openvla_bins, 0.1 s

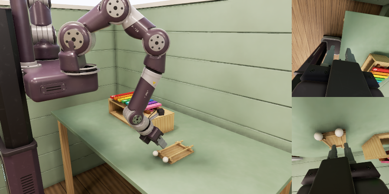R 65 201 955, 50 61 62, -64 -22 74, 26. L -570 -113 1313, 0 95 30, 80 -18 57, 37. Base. Camera 1298, 0 -95 -30

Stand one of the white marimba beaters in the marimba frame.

132 133 135 127 128 129 70 128 128 128 128 128 128 101 128 128 128
